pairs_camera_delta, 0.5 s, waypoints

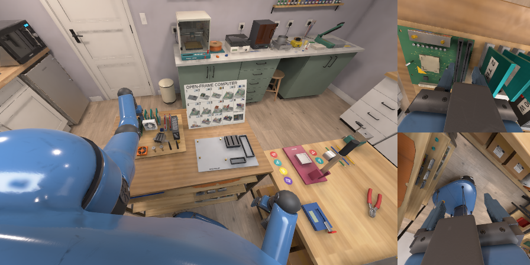R 317 383 650, 0 62 79, 82 45 -36, 94. L -415 -78 926, 0 61 79, 99 -13 11, 44. Base. Head 20 52. Camera 1594, 0 -61 -79

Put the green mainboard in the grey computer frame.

R: position x=+0 y=+0 z=+0 | L: position x=-6 y=+17 z=+20 rotation rx=-0.1 ry=-0.3 rz=-0.4 | base forward=+0 left=+0 turn_left=+0.0 | head pan=-0.1 tilt=+0.0
